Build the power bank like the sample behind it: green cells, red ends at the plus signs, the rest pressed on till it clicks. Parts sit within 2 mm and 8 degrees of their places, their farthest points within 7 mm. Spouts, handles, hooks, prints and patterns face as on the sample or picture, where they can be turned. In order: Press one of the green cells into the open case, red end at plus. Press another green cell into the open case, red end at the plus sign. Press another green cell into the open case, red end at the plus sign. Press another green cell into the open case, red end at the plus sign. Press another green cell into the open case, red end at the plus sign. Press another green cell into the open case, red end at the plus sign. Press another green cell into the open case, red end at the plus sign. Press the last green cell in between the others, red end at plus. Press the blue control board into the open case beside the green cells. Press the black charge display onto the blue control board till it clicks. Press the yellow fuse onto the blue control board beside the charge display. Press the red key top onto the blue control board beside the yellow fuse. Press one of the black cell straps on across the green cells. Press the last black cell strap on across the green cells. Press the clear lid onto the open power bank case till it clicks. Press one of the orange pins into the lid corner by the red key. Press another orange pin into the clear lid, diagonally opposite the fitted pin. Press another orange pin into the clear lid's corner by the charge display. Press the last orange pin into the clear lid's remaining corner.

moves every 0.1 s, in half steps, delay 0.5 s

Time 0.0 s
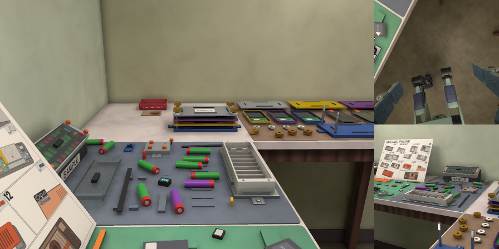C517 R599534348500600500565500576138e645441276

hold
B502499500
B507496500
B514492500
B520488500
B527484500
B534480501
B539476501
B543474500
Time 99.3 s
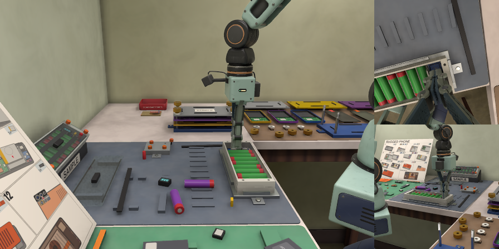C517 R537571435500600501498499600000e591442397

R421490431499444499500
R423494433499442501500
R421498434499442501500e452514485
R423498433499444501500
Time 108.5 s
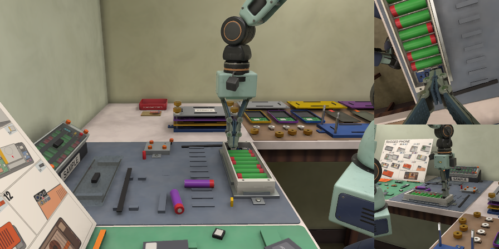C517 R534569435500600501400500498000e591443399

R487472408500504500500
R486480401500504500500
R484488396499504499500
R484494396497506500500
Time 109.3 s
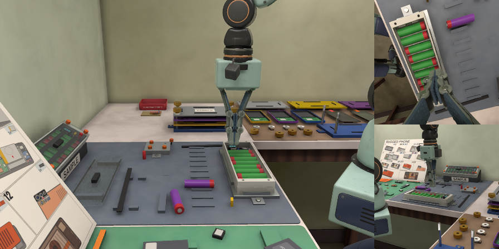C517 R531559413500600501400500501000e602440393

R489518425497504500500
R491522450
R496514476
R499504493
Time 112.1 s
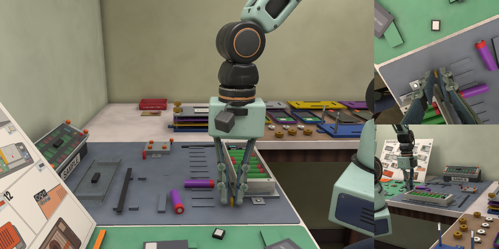C517 R525574376500600500401500510015e588443388

hold
hold
hold
R500490500
R500472500
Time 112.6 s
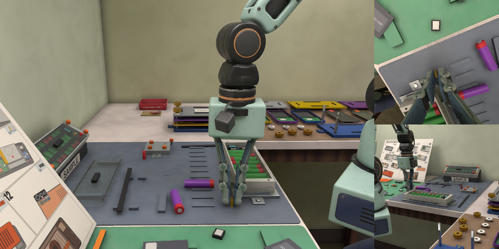C517 R526574376500600500401500510005e588443388

R504460516500498500500
R510452543500496500500
R516456570500496500500
R522468587500496500500
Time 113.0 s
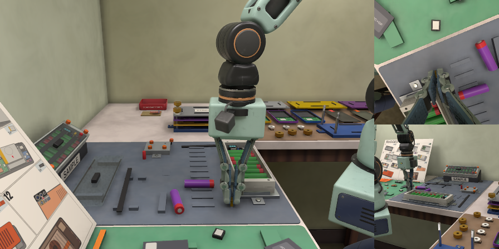C517 R526574376500600500401500510004e588443388

R523478594500496500500
R524484595501494499500
R523488597503494500500
R523494597503494500500
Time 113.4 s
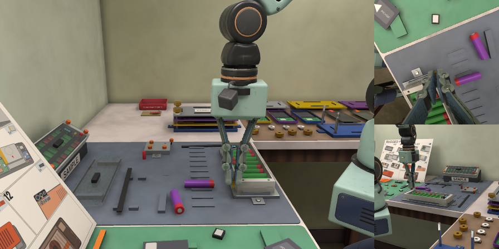C517 R527566380499600500400499509004e595441389

R524498598501494499500
R523502597501496499500
R522506590503496500500
R519512581503496500500
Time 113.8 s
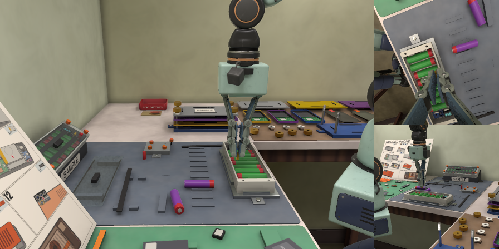C517 R532560403499600499400499504004e604440392

R515520563503496500500
R506526536
R501522513
hold
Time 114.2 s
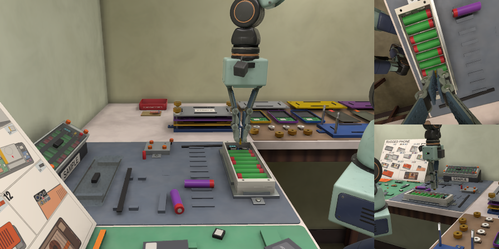C517 R537560424499600499400499501004e604440394

hold
R501500499
hold
R500506500499500501500
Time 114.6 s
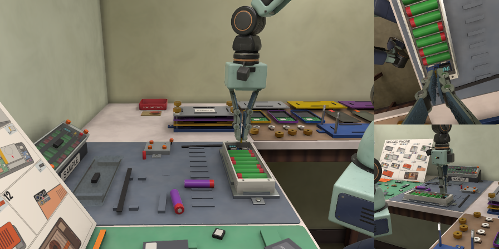C517 R540564436499600500400499498004e600441397

R500518500498500504500
R501522501
R501516501
R500508500
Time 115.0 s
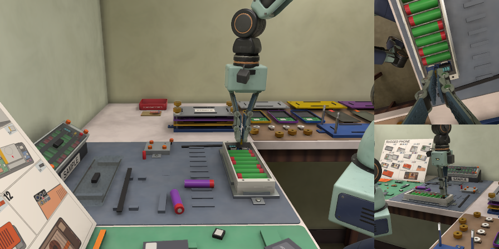C517 R540565436499600501400499498004e599441397

hold
hold
R500500500
R500498500
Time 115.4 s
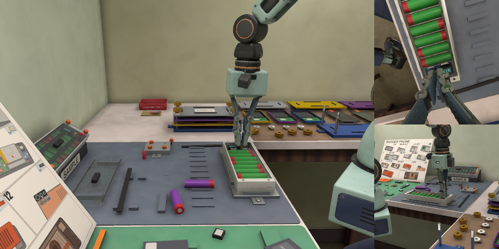C517 R540568436497600500400497498004e598441398

R500500500
R500504500
R500506500
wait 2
R500500500
R499498501
R499500501
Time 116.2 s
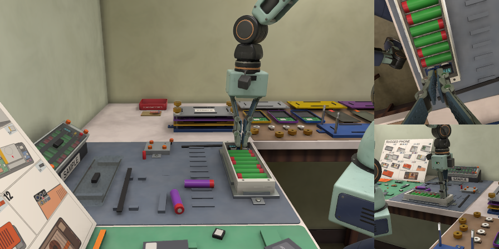C517 R540568436497600500400497498004e597441398

R500504500
R500506500
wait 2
R501502499
R500500497
R500502497
R499504499
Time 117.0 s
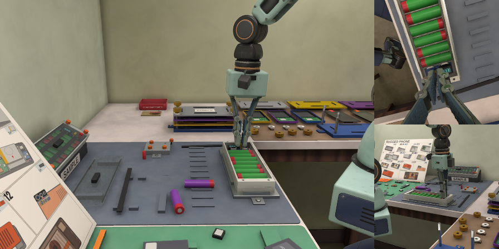C517 R540568436497600500400497498004e597441398

R500504500
hold
hold
R500502500500500500510
R500502500500500500504
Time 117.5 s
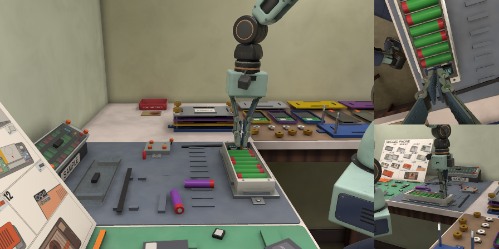C517 R540568436497600500400497498004e597441398

R500498500
R500490500
R500488500
hold
hold
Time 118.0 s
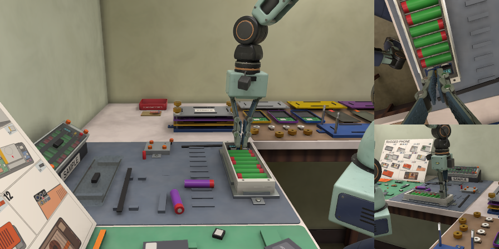C517 R540569436497600500400497498007e597441398

hold
hold
R500498500500500500490
hold
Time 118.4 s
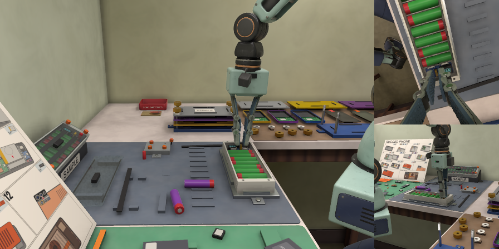C517 R540567436497600500400497498010e598441397

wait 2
R500502500
R504504502502500496500
R506508500500500494500
R503514500
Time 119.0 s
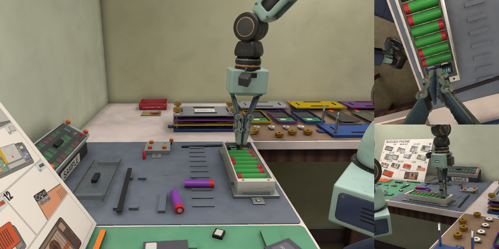C517 R540567436497600500400497498000e599441397

R500520500
R500526500
hold
R501514499
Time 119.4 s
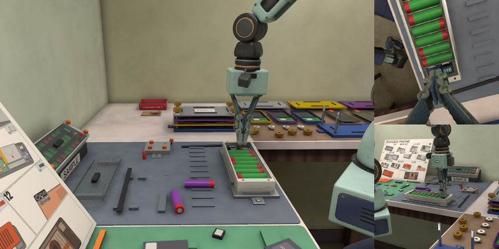C517 R541567436498600500400498498000e598441397

R501510499
hold
hold
R500494500
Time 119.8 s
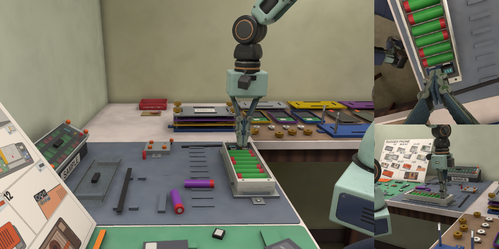C517 R541568436499600500400499498000e596441398

R494478500
R468464498500508500500
R441464496501516499500
R418472495501520499500
R407480495500520500500e439512503
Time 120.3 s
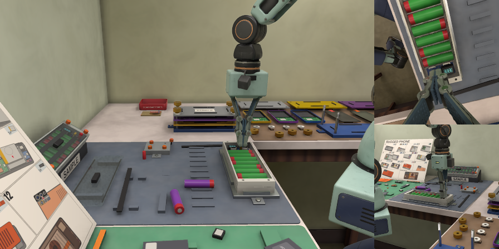C517 R541568436499600500400499498000e597441398

R403486493499520501500e429518501
R403488493499522501500
R403490493500522500500
R401494492501522501500
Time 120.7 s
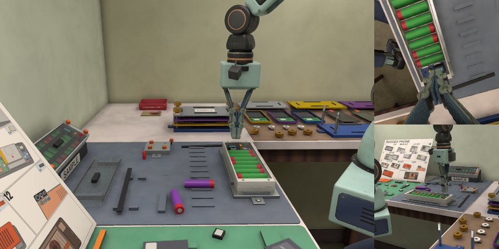C517 R534562435500600501400500504000e596442398

R403498493500522503500
R401500494500522503500
R404504495500520500500
R411508493500518500500
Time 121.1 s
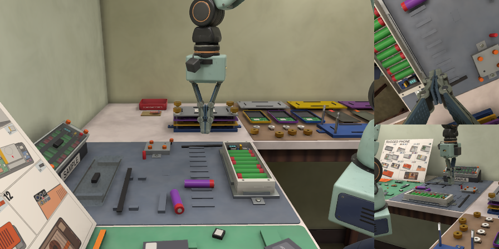C517 R513558434500600500402500520000e581445398

R431516497500516503500
R453520497500512503500
R477514499500506503500
hold
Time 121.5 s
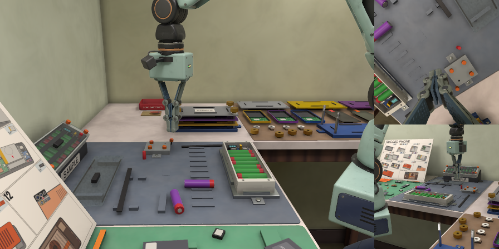C517 R491557432500600500407500536000e565453399

hold
hold
R500510500500500500519
R500518500
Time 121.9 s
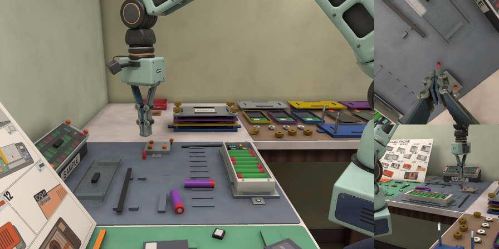C517 R476560431501600500412501547000e553462400

R500528500
R500532500
R499534501
R500530500
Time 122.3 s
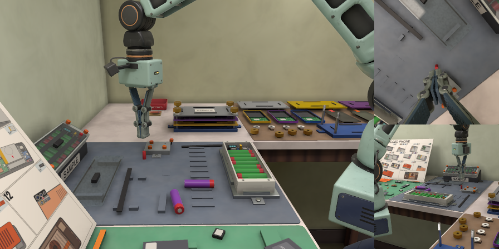C517 R475561431500600500412500548000e552462400

R500524500
R500516500
R500508500
hold
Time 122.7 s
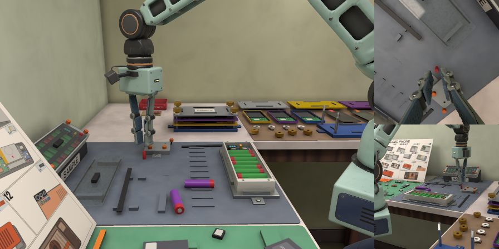C517 R475566431500600500412500548019e551464401

R500500500
hold
R500500500500500500481
hold
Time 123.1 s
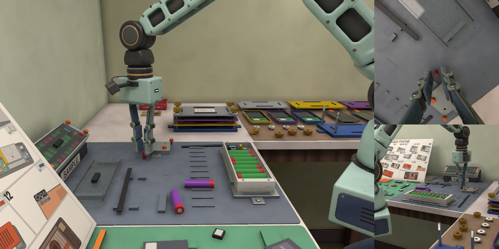C517 R475572431500600500412500548019e549466401

hold
hold
hold
hold
R500496500
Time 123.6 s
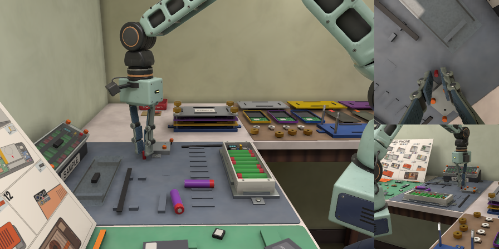C517 R475572431500600500412500548017e549466401

R500478500
R508458500500498500500
R544454503500490500500e541462488
R576460505500482500500
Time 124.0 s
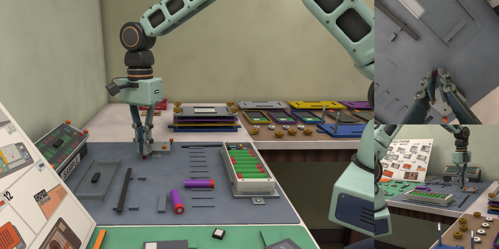C517 R475572431500600500412500548008e549466401

R596468505500478500500
R603476507500478497500
R606484507500478497500
R606488507499478499500
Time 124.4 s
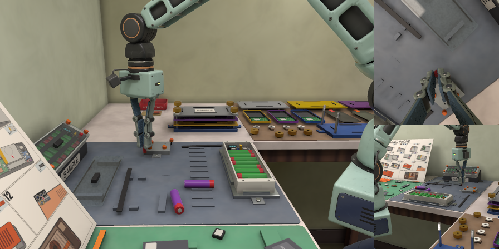C517 R477566431500600500411500546008e551464401

R606490507499478499500
R606492507501478499500
R606494507501478499500
R606498507500478497500
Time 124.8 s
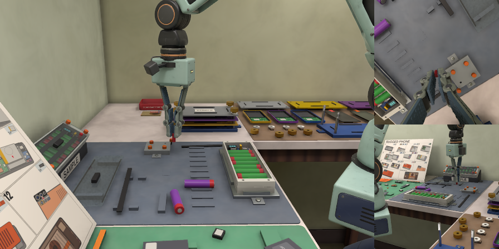C517 R495560432499600500406499534008e567452399

R597506507500480497500
R582512505499482499500
R555520503499486499500
R528524504
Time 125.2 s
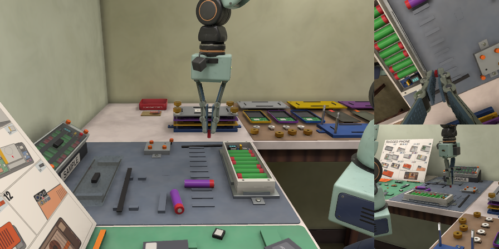C517 R521558434498600501401498515008e587444398

R510518502501498499500
hold
hold
hold
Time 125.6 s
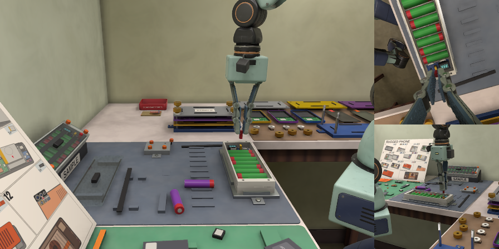C517 R541559435498600500400498500008e602440396

R499514501
R499526501501500499500
R500524500
R500512500
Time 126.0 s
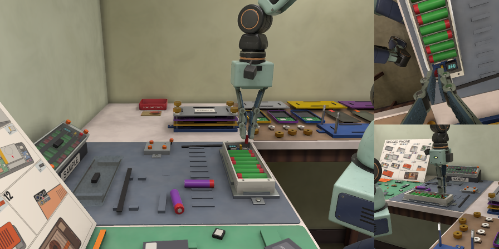C517 R544563436499600500400499498008e603440396

R500506500
hold
hold
hold
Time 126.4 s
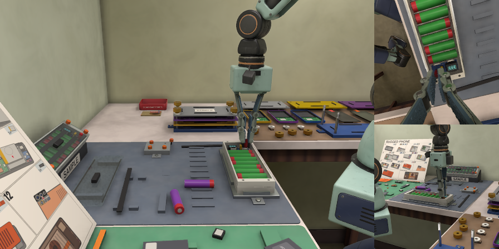C517 R543566436500600501400500498008e601441397

R500500500500500500510
R500500500500500500505
hold
hold
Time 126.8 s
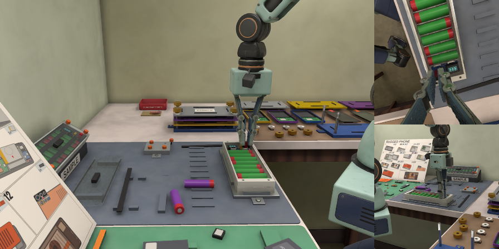C517 R543567436500600501400500498008e599441397

R500498500
R500492500
R500488500
R500490500
hold
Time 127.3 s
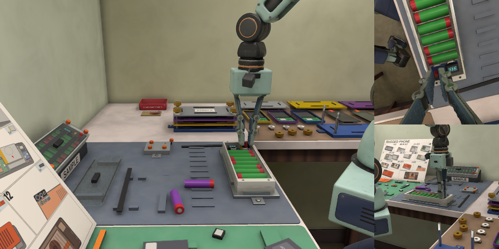C517 R543567436499600501400499498013e599441397

hold
hold
R500500500500500500487
hold
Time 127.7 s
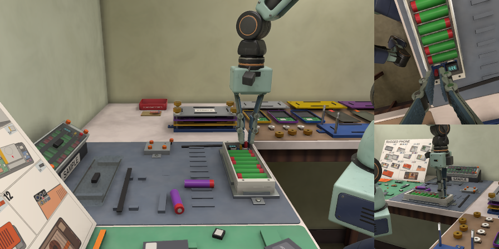C517 R543566436499600501400499498013e601441397

hold
hold
R500506500
R500514500
R500520500
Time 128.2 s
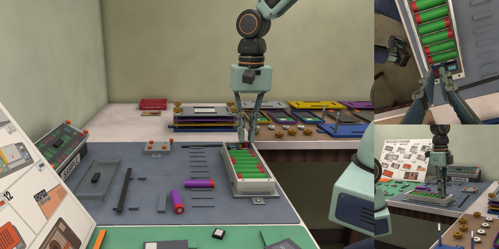C517 R543565436499600501400499498012e601441396

R501526499
R501524499499500499500
R503514500
R503510500
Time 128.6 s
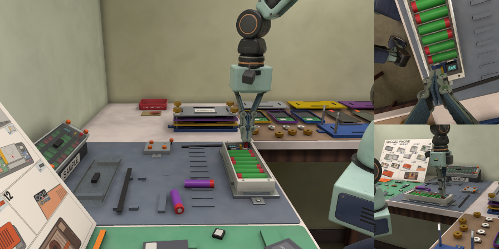C517 R543565436499600501400499498000e600441397

hold
R500508500
hold
hold
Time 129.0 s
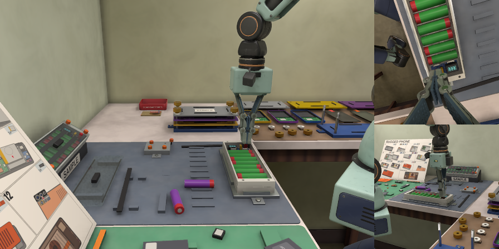C517 R543566436499600501400499498000e599441397

R499494501500506500500
R494480505500516500500
R480478516500542500500
R468484527500564500500
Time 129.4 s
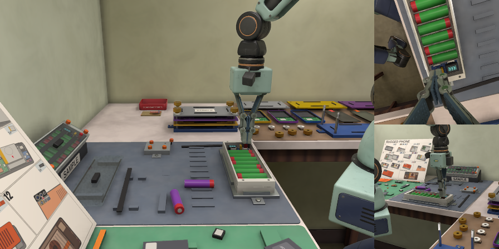C517 R543566436499600500400499498000e600441397

R462494533500574500500
R461496534500576500500
R458500534500576500500
R459502533500576500500e450514509
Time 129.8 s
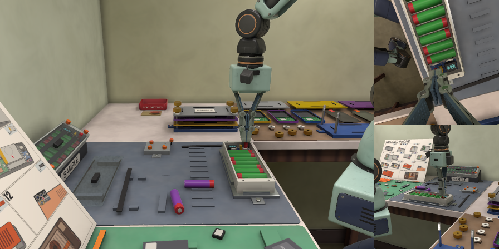C517 R543564436499600500400499504000e601441397

R461504531500576500500
R459506533501576501500
R464512532501574501500
R470516526500566500500
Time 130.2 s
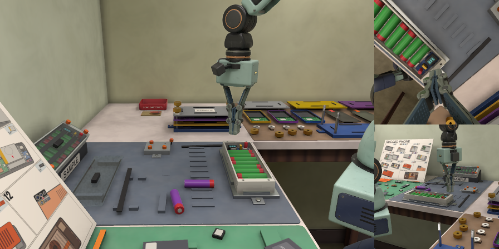C517 R535562443500600500416500554000e593442399

R481512515500540500500
R494504505501514501500
hold
hold
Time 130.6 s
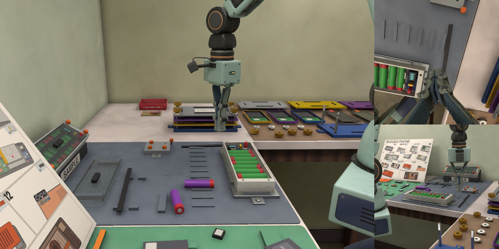C517 R526563450500600500460500592000e582446402

R500510500500498500518
R500518500
R500528500
R500532500
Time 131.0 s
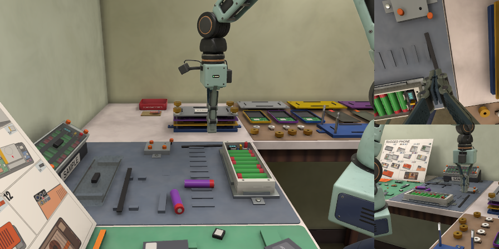C517 R522565454500600500491500600000e576448403

R501534501
R501530501
R500524500
R499516499
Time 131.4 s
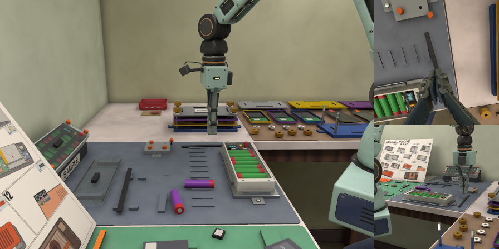C517 R522567454500600500490500600004e575449403

R500508500
hold
hold
R500504500500500500491
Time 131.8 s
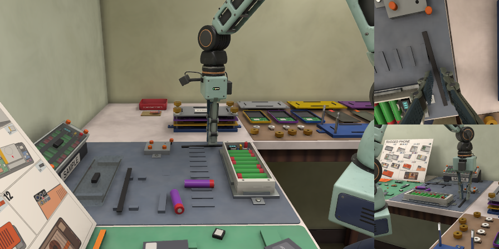C517 R522574454500600500490500600018e571451405

R500504500500500500491
R500504500500500500491
R500504500500500500490
hold
hold
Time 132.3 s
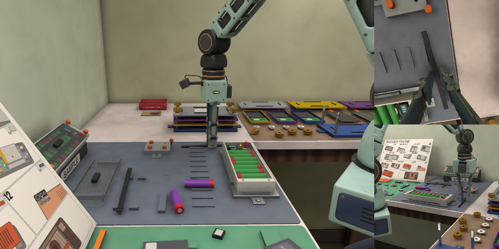C517 R522576454500600500490500600018e570451405

R500490500500498500500
R501468499500496500500
R508448482500478500500
R520444457500450500500
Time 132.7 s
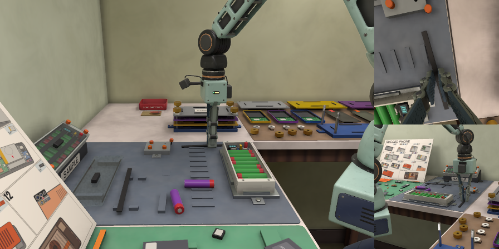C517 R522576454500600500490499600009e570451405

R532454434500432500500
R536466422499426499500
R536476416499426499500
R538482415499426499500
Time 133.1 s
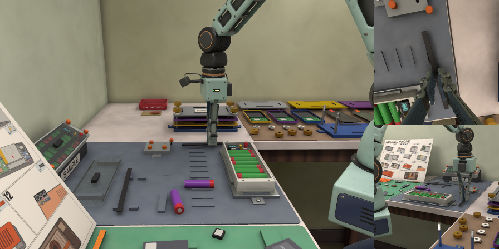C517 R522573454500600500489499599009e572450405

R539488416499426499500
R541494415499426499500
R538504418499428499500
R535514423499432499500
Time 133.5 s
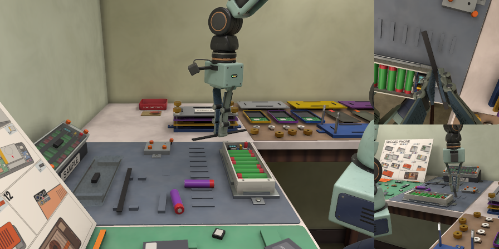C517 R528563441499600501445499584009e588443399

R524522444499446499500
R514528471499466499500
R505524487497482500500
R502512496
